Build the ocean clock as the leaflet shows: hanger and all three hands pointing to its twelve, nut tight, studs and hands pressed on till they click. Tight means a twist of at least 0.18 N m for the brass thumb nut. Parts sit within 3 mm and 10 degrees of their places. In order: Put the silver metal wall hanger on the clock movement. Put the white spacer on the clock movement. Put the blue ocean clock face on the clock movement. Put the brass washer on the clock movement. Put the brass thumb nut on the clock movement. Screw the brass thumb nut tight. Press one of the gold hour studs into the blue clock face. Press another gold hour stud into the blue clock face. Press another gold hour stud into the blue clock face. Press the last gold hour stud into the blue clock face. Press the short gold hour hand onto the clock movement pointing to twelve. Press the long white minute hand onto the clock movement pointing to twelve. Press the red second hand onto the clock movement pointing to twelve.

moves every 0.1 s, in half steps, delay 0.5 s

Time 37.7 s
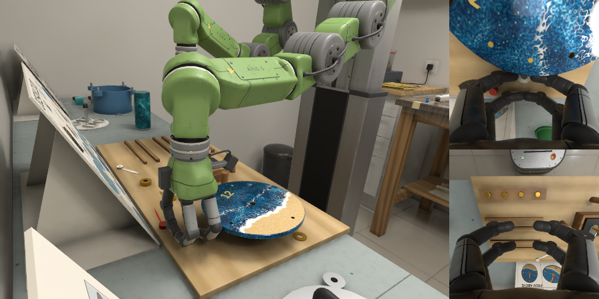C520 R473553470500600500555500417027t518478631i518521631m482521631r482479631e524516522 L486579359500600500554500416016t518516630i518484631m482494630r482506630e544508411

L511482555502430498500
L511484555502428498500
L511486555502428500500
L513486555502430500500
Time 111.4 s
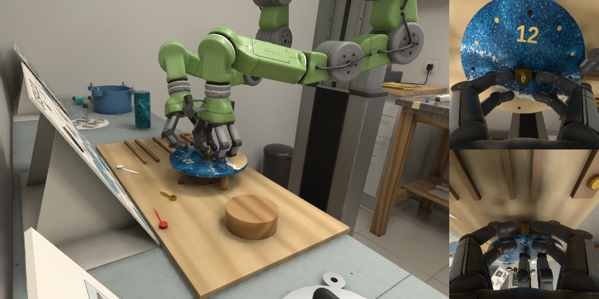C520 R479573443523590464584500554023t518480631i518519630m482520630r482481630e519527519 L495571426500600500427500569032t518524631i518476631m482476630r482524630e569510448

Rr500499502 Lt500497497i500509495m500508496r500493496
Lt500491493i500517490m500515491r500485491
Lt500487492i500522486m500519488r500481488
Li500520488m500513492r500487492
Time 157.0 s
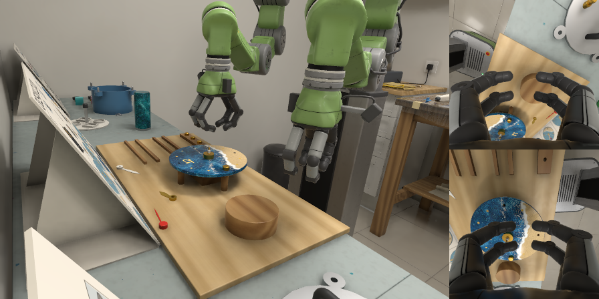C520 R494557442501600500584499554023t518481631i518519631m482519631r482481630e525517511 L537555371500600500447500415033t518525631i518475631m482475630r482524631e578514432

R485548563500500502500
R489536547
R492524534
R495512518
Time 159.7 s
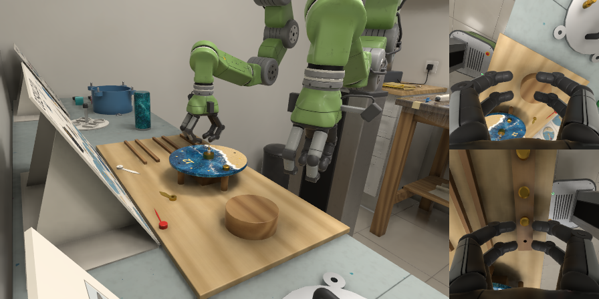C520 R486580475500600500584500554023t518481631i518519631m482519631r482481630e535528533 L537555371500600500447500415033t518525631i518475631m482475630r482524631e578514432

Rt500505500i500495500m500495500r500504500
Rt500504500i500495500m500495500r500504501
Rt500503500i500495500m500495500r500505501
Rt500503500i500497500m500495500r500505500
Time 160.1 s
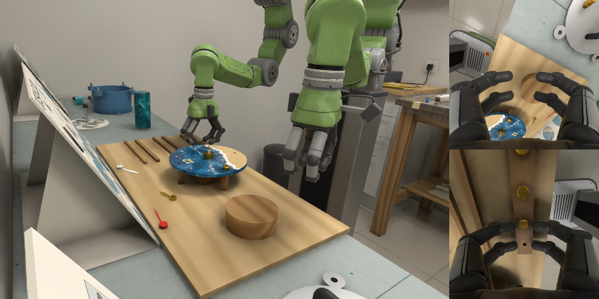C520 R486581475500600500584500554022t518481631i518519631m482519631r482481630e535529533 L537555371500600500447500415033t518525631i518475631m482475630r482524631e578514432

Rt500498499i500500499m500495500r500506499
Rt500498499m500495500r500506499
Rm500495500r500505500
Rm500496500r500505500
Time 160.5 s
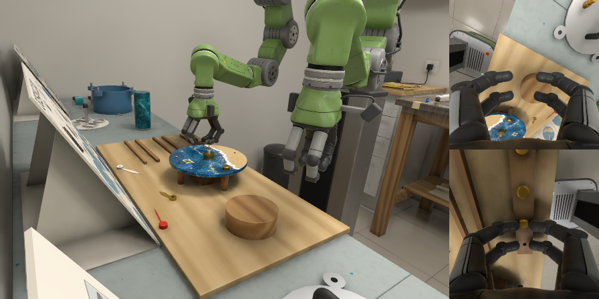C520 R486581475500600500584500554012t518486631i518514631m482513631r482486631e535529533 L537555371500600500447500415033t518525631i518475631m482475630r482524631e578514432

Rt500503499i500496499m500497498r500502499
Rt500503500i500498500m500497499r500502499
Rt500506500r500502499
Rt500502500i500498499m500497499r500503499
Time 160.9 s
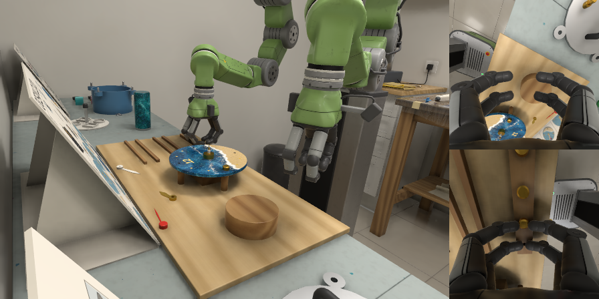C520 R486581475500600500584500554013t518485630i518514631m482508631r482492630e535529533 L537555371500600500447500415033t518525631i518475631m482475630r482524631e578514432

Rt500503498i500494497m500494496r500506497
hold
Rt500503498i500493496m500493496r500507496
Ri500493497
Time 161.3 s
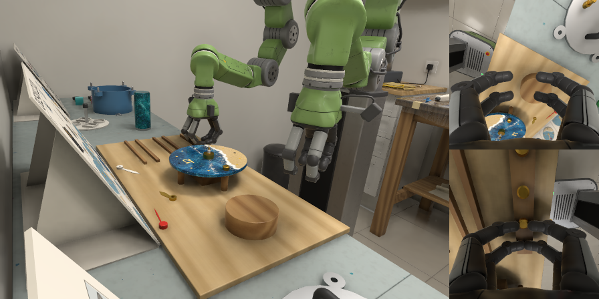C520 R486581475500600500584500554010t518488631i518514631m482506631r482493631e535529533 L537555371500600500447500415033t518525631i518475631m482475630r482524631e578514432

hold
hold
R500496502
R500492502t500504498i500492496m500493496r500507496
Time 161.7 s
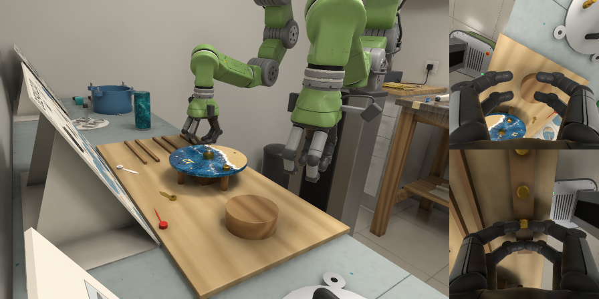C520 R486581475500600500584500554010t518487630i518513631m482506631r482494631e535529533 L537555371500600500447500415033t518525631i518475631m482475630r482524631e578514432

R500486500
R502482500
R500472494
R499464480
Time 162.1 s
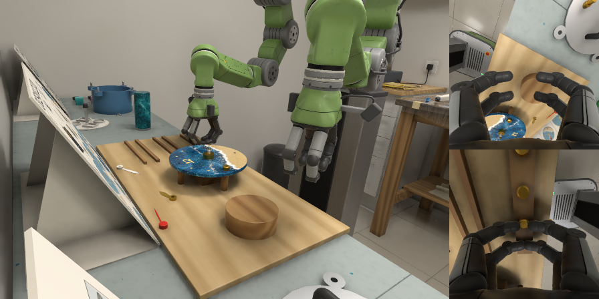C520 R486581475500600500584500554010t518487631i518513631m482506631r482494630e535529533 L537555371500600500447500415033t518525631i518475631m482475630r482524631e578514432

R497458454
R492456427
R491454413
R491458409
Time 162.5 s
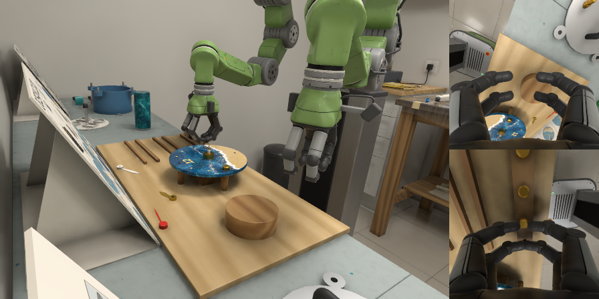C520 R485576473500600500584500554010t518487631i518513631m482506631r482494630e534527532 L537555371500600500447500415033t518525631i518475631m482475630r482524631e578514432

R491468407
R491482405
R491492403
R489496401
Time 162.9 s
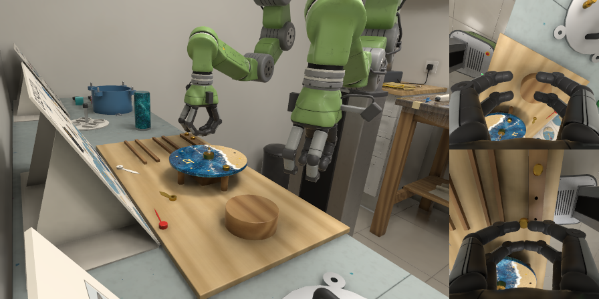C520 R484566457500600501584499554010t518487631i518513631m482506631r482494630e527523521 L537555371500600500447500415033t518525631i518475631m482475630r482524631e578514432

R489502401
R489506403
R491508411
R492506421
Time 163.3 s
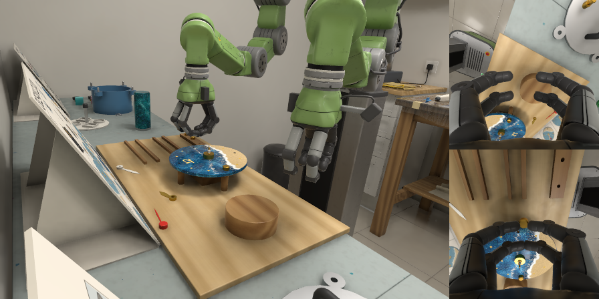C520 R482563438501600501584499554010t518487631i518513631m482506631r482494630e519517503 L537555371500600500447500415033t518525631i518475631m482475630r482524631e578514433

R495506442
R496504464
R497502484
hold
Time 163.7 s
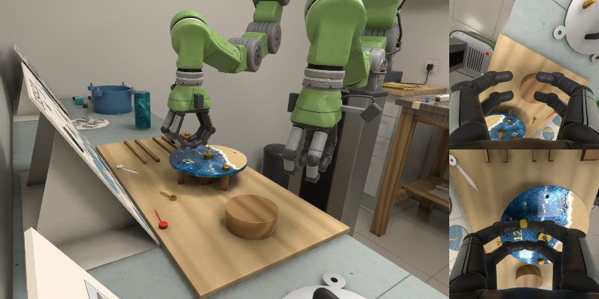C520 R480564417501600502584498554010t518487631i518513631m482506631r482494630e513510485 L537555371500600500447500415033t518525631i518475631m482475630r482524631e578514433

hold
hold
hold
hold
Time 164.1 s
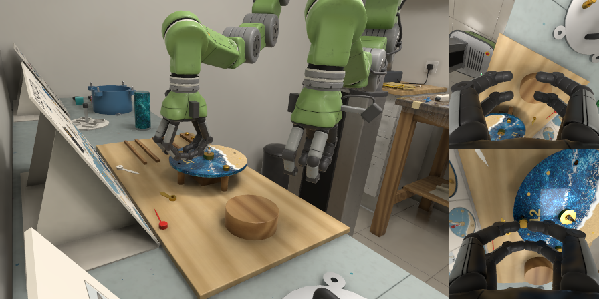C520 R479565407501600501584499554010t518487631i518513631m482506631r482494630e511505477 L537555371500600500447500415033t518525631i518475631m482475630r482524631e578514433

hold
hold
hold
hold
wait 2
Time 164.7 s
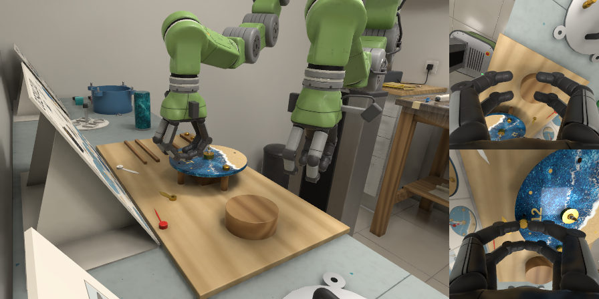C520 R479566407500600500584500554010t518487631i518513631m482506631r482494630e511506477 L537555371500600500447500415033t518525631i518475631m482475630r482524631e578514433

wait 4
R500502508496500500500
R497504512494498500500
R497504512
R500504506
R500504502
hold
R502502502
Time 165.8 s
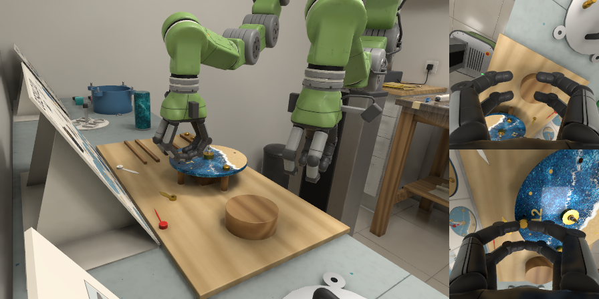C520 R479566408500600498584501554010t518487631i518513631m482506631r482494630e511508479 L537555371500600500447500415033t518525631i518475631m482475630r482524631e578514433

R502502504
R502502504
R500502504
R500502502
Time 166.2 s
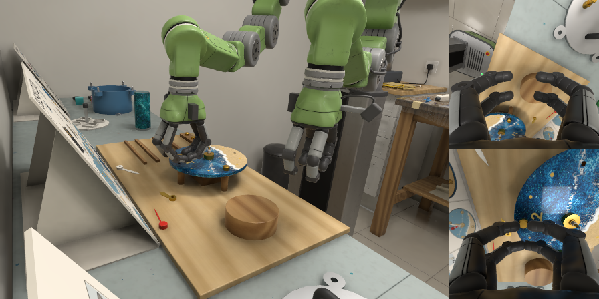C520 R478567408500600498584501555010t518487631i518513631m482506631r482494630e511508480 L537555371500600500447500415033t518525631i518475631m482475630r482524631e578514433

R500502502
R500502502
R500502504
hold
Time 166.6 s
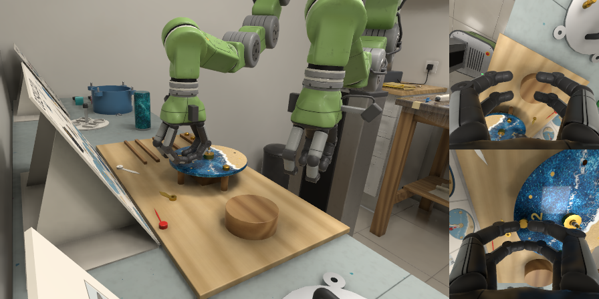C520 R479568408501600498584501555010t518487631i518513631m482506631r482494630e511509480 L537555371500600500447500415033t518525631i518475631m482475630r482524631e578514433

hold
Rt500505497i500493497
hold
hold
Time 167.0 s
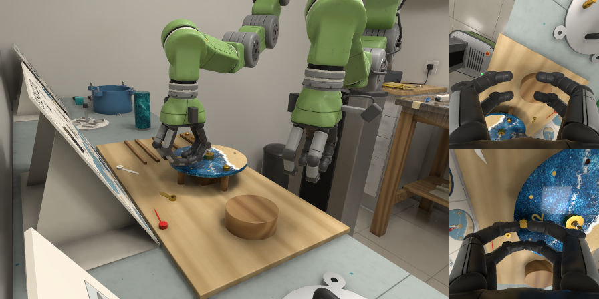C520 R478569408501600498584501555010t518487631i518513631m482506631r482494630e511509480 L537555371500600500447500415033t518525631i518475631m482475630r482524631e578514433

R502500502t500508495i500488494m500488493r500512493
R502502502t500513492i500482489m500482488r500518488
R502504502t500514491i500480487m500480486r500520486
R500506504t500515490i500479486m500480485
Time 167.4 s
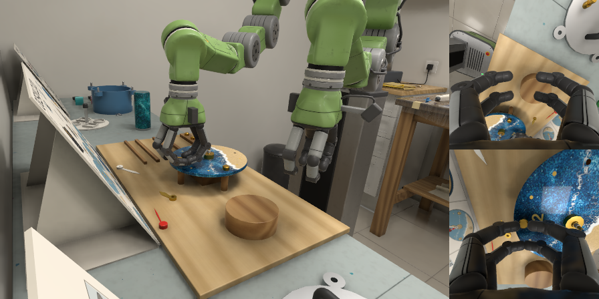C520 R478569408501600498584501555010t518487631i518513631m482506631r482494630e511509480 L537555371500600500447500415033t518525631i518475631m482475630r482524631e578514433

R502508504r500520486
R502512504
R502516504500500500500
R502518504
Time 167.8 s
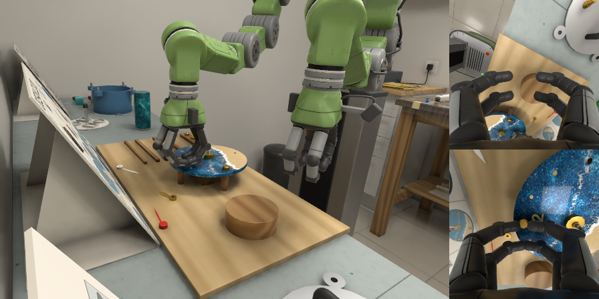C520 R478570408500600498584501555010t518487631i518513631m482505630r482495630e511509480 L537555371500600500447500415033t518525631i518475631m482475630r482524631e578514433

hold
hold
R502510504
R502506506
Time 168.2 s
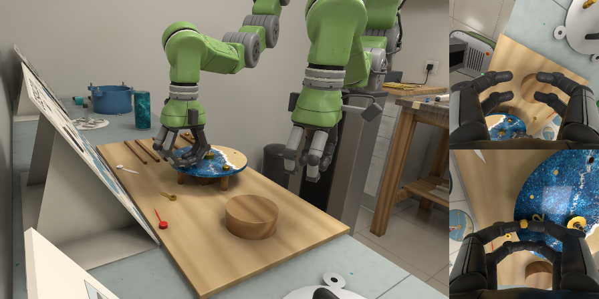C520 R478570408500600497584502554010t518488630i518514631m482505630r482495630e511509479 L537555371500600500447500415033t518525631i518475631m482475630r482524631e578514433

R502502504
R502498504
hold
hold
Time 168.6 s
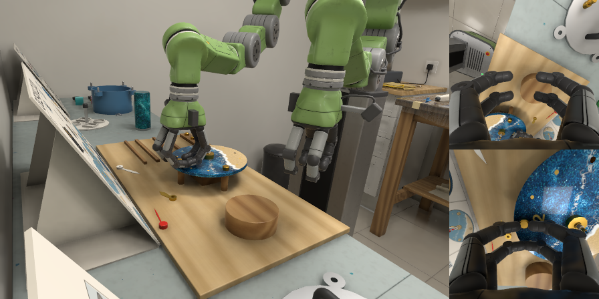C520 R478570408499600498584502554010t518488630i518514630m482505630r482495630e511509479 L537555371500600500447500415033t518525631i518475631m482475630r482524631e578514432

Rt500511493i500483491m500484490r500516490
Rt500504498i500494497m500494497r500506497
Rt500499500i500501500m500500501r500500501
Rt500499500m500501500r500499500
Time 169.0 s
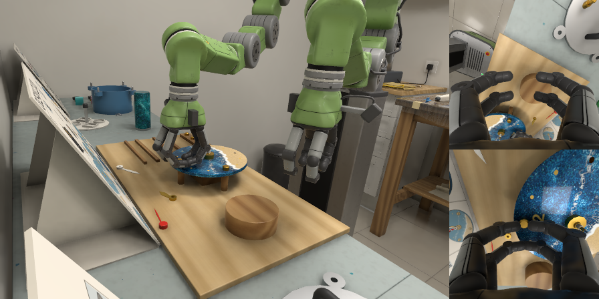C520 R478570408500600498584501554010t518488631i518513631m482505631r482495630e511509480 L537555371500600500447500415033t518525631i518475631m482475630r482524631e578514433

Rt500498500i500503500m500501499r500499499
Rt500497500i500504500m500502499r500498499
Rt500494500i500506500m500506499r500493499
Rt500492500i500507500m500511500r500488500
Rt500496500i500504500m500510500
Rt500499500i500501500
Rt500502500i500498500
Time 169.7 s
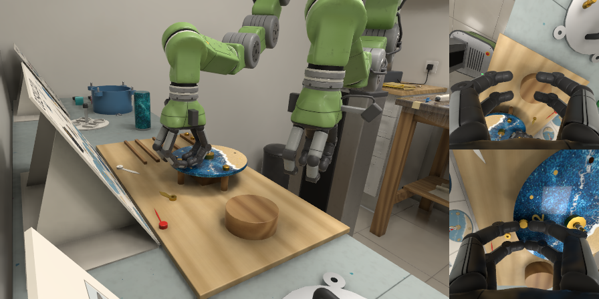C520 R478570408500600498584501554015t518485631i518516631m482508631r482492631e511509480 L537555371500600500447500415033t518525631i518475631m482475630r482524631e578514433

hold
hold
hold
R501482522500506500500
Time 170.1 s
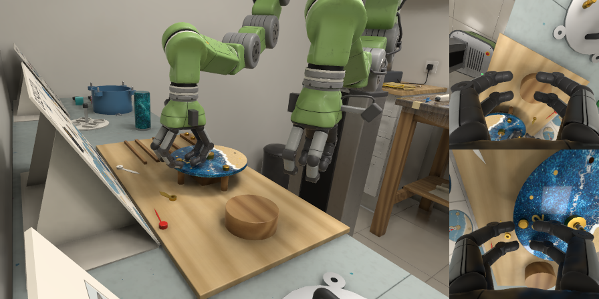C520 R478570408500600498584501554024t518480631i518520631m482518631r482481631e511509480 L537555371500600500447500415033t518525631i518475631m482475630r482524631e578514433

R500466544500516500500
R498466574500528500500
R497474598502538500500
R496478610502542498500
R496480612502544498500
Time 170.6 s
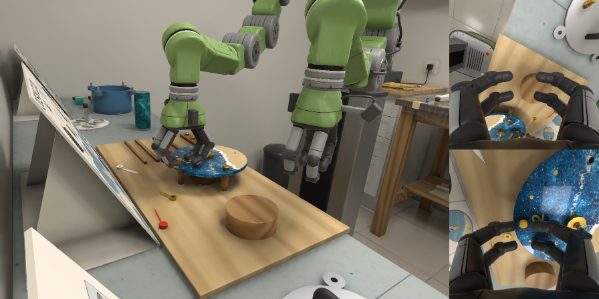C520 R478569409500600498585501553022t518481631i518519631m482519631r482481631e512510481 L537555371500600500447500415033t518525631i518475631m482475630r482524631e578514433

R496488614504544498500
R496498614504544498500
R494502614504544498500
R496506612504544498500
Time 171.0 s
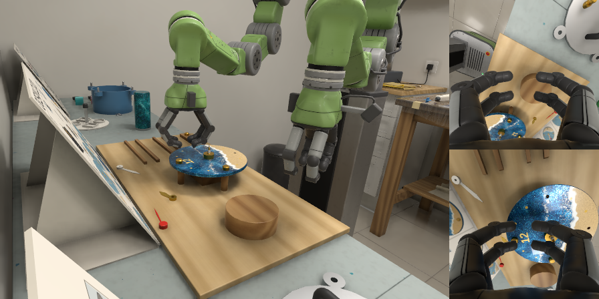C520 R477562431499600497597502526022t518481631i518519631m482519631r482481631e515517496 L537555371500600500447500415033t518525631i518475631m482475630r482524631e578514433

R496524608504544498500
R496542602504544498500
R497550594504540498500
R497548584502536498500
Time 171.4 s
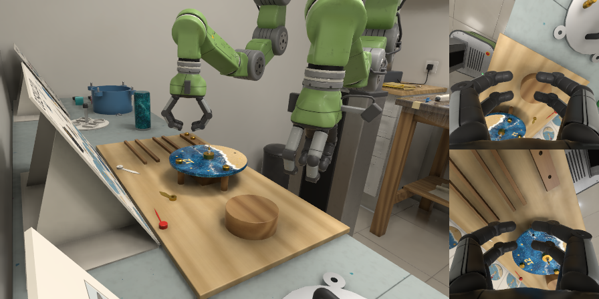C520 R476561456499600498600501493022t518481631i518519631m482519631r482481631e520522513 L537555371500600500447500415033t518525631i518475631m482475630r482524631e578514432

R499538564502524498500
R500526544502512500500
R501512522502506500500
hold
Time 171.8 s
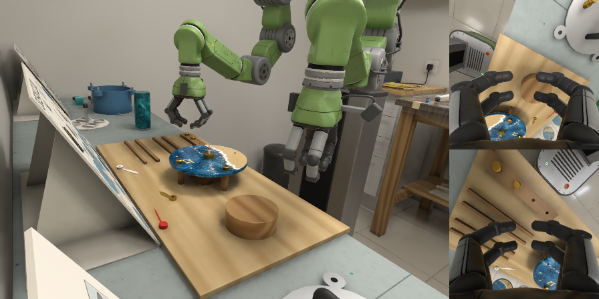C520 R475568474499600499594500466022t518481631i518519631m482519631r482481631e528528527 L537555371500600500447500415033t518525631i518475631m482475630r482524631e578514432

R500498502
hold
hold
hold
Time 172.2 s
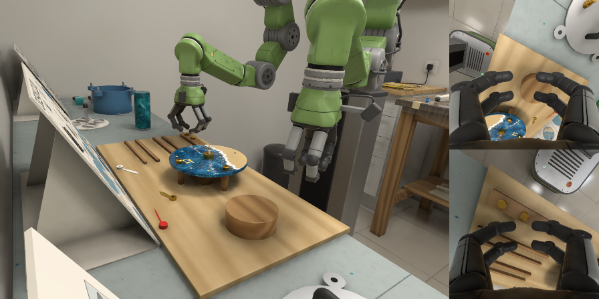C520 R474575484500600500589500454022t518481631i518519631m482519631r482481631e532531532 L537555371500600500447500415033t518525631i518475631m482475630r482524631e578514432

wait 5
R502500500
hold
R500500500
hold
hold
R502514502
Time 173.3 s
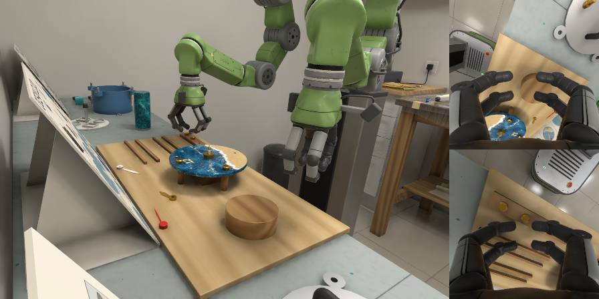C520 R474574484500600500589500454022t518481631i518519631m482519631r482481631e532531532 L537555371500600500447500415033t518525631i518475631m482475630r482524631e578514432

R504528502
R504530502
R502522502
R500512502
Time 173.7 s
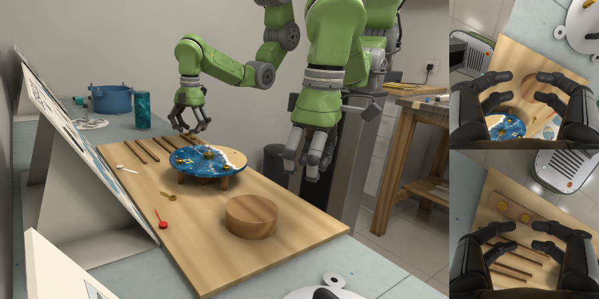C520 R474575484500600500589500454022t518481631i518519631m482519631r482481631e532531532 L537555371500600500447500415033t518525631i518475631m482475630r482524631e578514432

hold
hold
Rt500503500i500497500m500497500r500503500
Rt500505500i500495500m500495500r500505500
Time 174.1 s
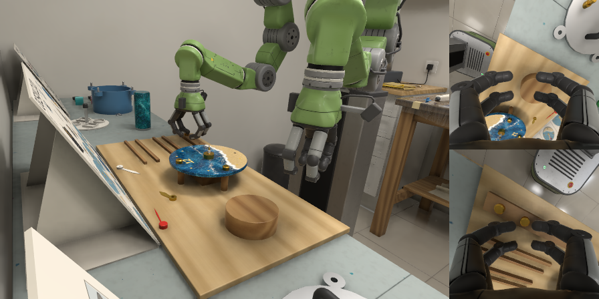C520 R475580484500600500589500454022t518481631i518519631m482519631r482481631e533534532 L537555371500600500447500415033t518525631i518475631m482475630r482524631e578514432

Rt500505500i500495500m500495500r500505500
Rt500504500i500495500m500495500r500505500
Rt500503500i500498500m500495500r500505500
Rt500503500i500500499m500495500r500505500
Rt500498500m500495500r500505500
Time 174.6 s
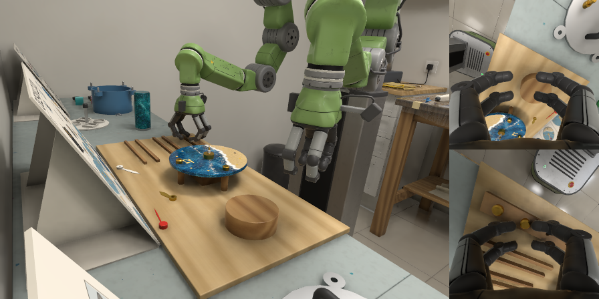C520 R475581484500600500589500454019t518483631i518518631m482518631r482482631e533534532 L537555371500600500447500415033t518525631i518475631m482475630r482524631e578514432

Rm500495500r500505500
Rm500495500r500505500
Rt500502499i500498500m500499499r500501499
Rt500505498i500495498m500496497r500503497
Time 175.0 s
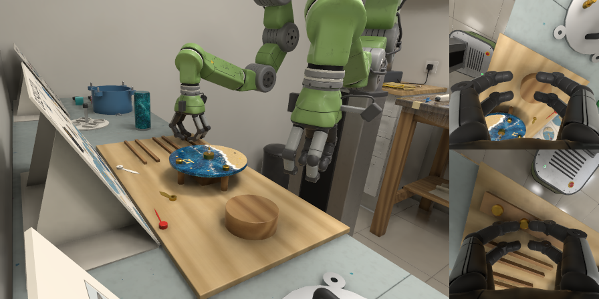C520 R475581484500600500589500454011t518487631i518515631m482511631r482489631e533534532 L537555371500600500447500415033t518525631i518475631m482475630r482524631e578514432

Rt500505498r500504497
Ri500494497m500495497
Rt500504499r500505498
Rt500504498i500493497m500495497r500505497
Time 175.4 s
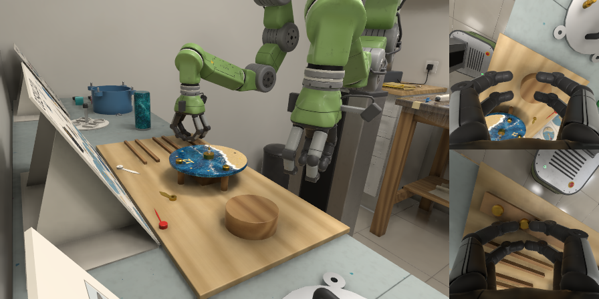C520 R475581484500600500589500454013t518486631i518515630m482507631r482493631e533534532 L537555371500600500447500415033t518525631i518475631m482475630r482524631e578514432

hold
Rt500504498
hold
hold
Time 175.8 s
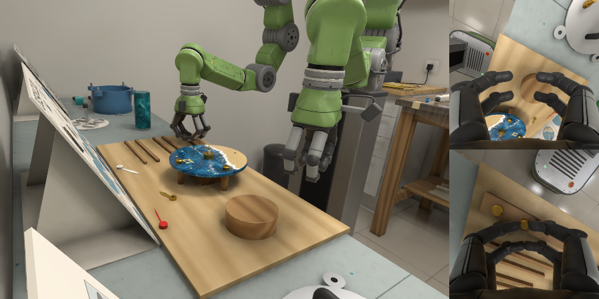C520 R475581484500600500589500454010t518488630i518514630m482506630r482494630e533534532 L537555371500600500447500415033t518525631i518475631m482475630r482524631e578514432

R502496502
R502490502
R502484500
R504480496
R511474485
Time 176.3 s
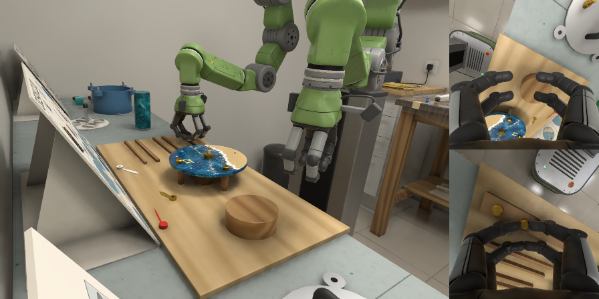C520 R475581484500600500589500454010t518488630i518514630m482506630r482494629e533534532 L537555371500600500447500415033t518525631i518475631m482475630r482524631e578514432

R518464467
R531458444
R542456424
R549464415e486478463
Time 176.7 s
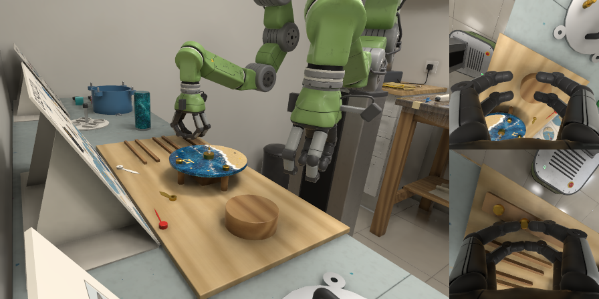C520 R475578484500600500589500454010t518488631i518514630m482506630r482494629e533533532 L537555371500600500447500415033t518525631i518475631m482475630r482524631e578514432

R551472411
R551482409
R553492409
R553496409
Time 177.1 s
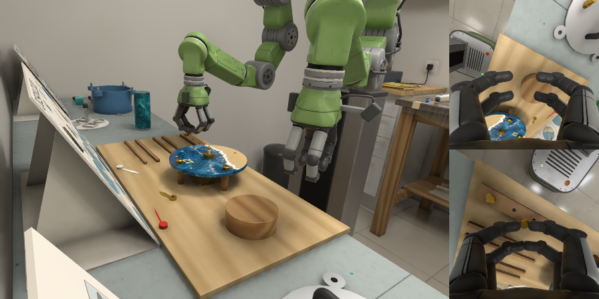C520 R480571475500600500589500454010t518488631i518514630m482506630r482494629e530530528 L537555371500600500447500415033t518525631i518475631m482475630r482524631e578514432

R551496409
R547498414
R542498422
R533498442
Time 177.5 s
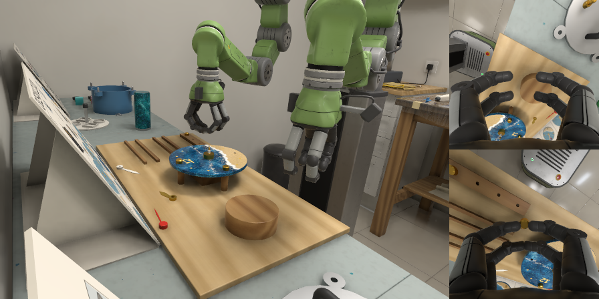C520 R491566455500600501589501454010t518488631i518514630m482506630r482494629e527527516 L537555371500600500447500415033t518525631i518475631m482475630r482524631e578514433

R522498463
R511498485
R502498498
hold
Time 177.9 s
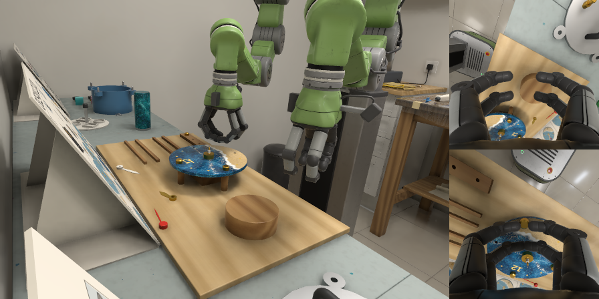C520 R502566435500600501589501454010t518488631i518514630m482506630r482494629e527525503 L537555371500600500447500415033t518525631i518475631m482475630r482524631e578514433

hold
hold
hold
hold
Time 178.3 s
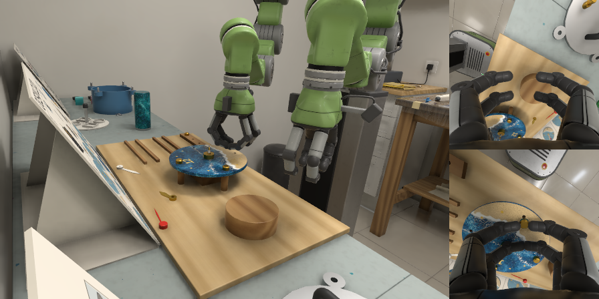C520 R506565428500600501589500454010t518488631i518514630m482506630r482494629e527524499 L537555371500600500447500415033t518525631i518475631m482475630r482524631e578514433

hold
hold
hold
hold
hold
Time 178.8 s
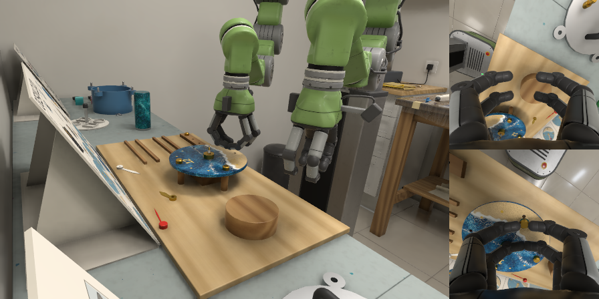C520 R506566428500600500589500454010t518488631i518514630m482506630r482494629e527524499 L537555371500600500447500415033t518525631i518475631m482475630r482524631e578514433

hold
R504500506500500502500
R503504510498500504500
R504504508
R502504504
R500506502
R500504502
R500502502
R502502502
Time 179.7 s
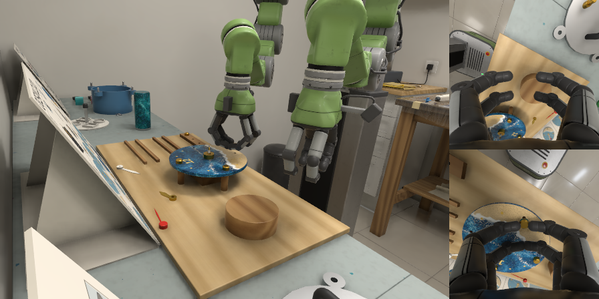C520 R507566429499600499589501454010t518488631i518514630m482506630r482494629e528526500 L537555371500600500447500415033t518525631i518475631m482475630r482524631e578514433

R502502504
R500502504
R500504502
hold
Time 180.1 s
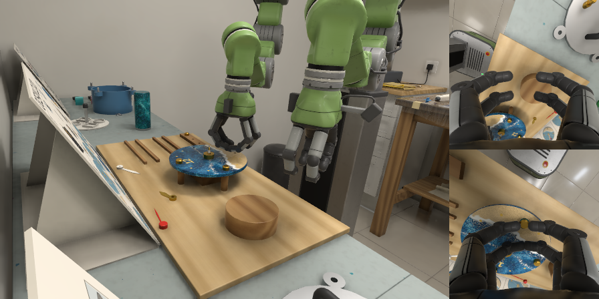C520 R507568429499600499589501454010t518488631i518514630m482506630r482494629e528526500 L537555371500600500447500415033t518525631i518475631m482475630r482524631e578514433

R500502502
hold
hold
R502500502
